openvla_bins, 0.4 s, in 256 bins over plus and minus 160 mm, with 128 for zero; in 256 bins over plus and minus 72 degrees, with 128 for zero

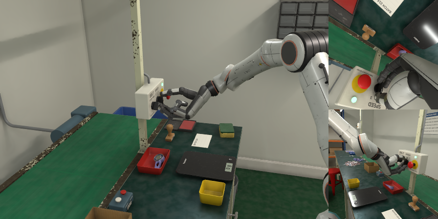R -2 -36 1292, -97 -16 16, -13 97 19, 24, tips 22 41 177, 35 88 178, 7 85 178, -14 61 80, -31 59 72. Camera 1464, -3 -92 -39

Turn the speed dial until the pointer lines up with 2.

160 130 118 128 128 128 65 128 119 129 128 135 128 128 137 129 128 127 131 128 127 130
